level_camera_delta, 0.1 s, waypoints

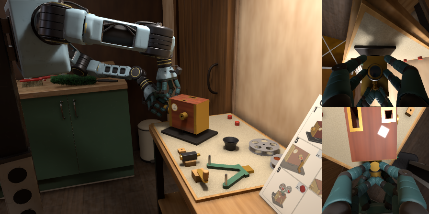R 23 312 1080, 11 99 -13, -75 0 -66, 15, tips 18 -16 131, 19 15 131, -19 5 128, -19 -5 128. L 2 371 1103, 54 64 -55, 71 0 70, 36, tips 19 26 131, 19 -26 131, -19 -26 131, -19 27 131. Base. Camera 456, -1 31 95, 100 5 0

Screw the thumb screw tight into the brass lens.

R503500503500534500486t501524489i500471484m500480487r500521487 L500500500500500501501t500500500i500500500m500502500r500500500 B500500500
